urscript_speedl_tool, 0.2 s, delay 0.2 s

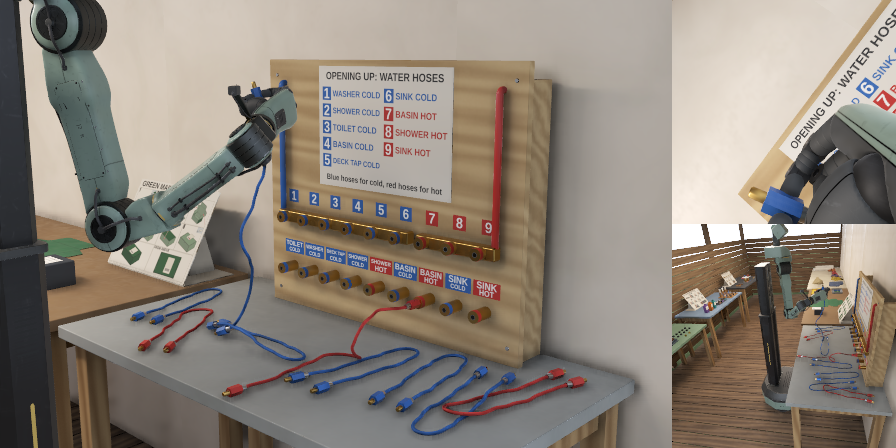R -174 98 1874, -49 -14 86, 86 -23 45, 5, tips 23 38 129, 25 68 129, 8 54 76, -13 52 67. Base. Camera 683, 0 20 98, 100 1 0

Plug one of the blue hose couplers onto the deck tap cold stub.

speedl(in_tool([0.143, 0.054, 0.038, -0.23, -0.05, -0.07]), a=5)
rq_move(255)
set_thumb([0.000, 0.000, 0.000])
set_index([0.000, 0.000, 0.000])
set_middle([0.000, 0.000, 0.000])
set_ring([0.000, 0.000, 0.000])
set_base([0.000, 0.000, 0.00])
